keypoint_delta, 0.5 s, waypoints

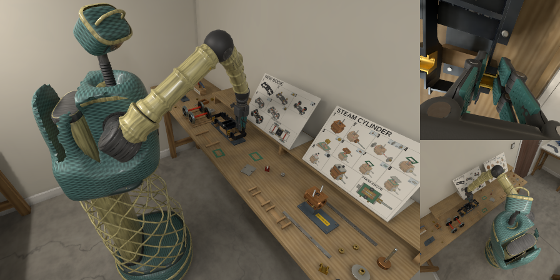R 169 802 1214, 1 100 -1, 88 0 48, 20. Base. Camera 883, -2 60 80, 100 4 0

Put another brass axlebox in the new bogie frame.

R500502500486500492515500508 B500500500
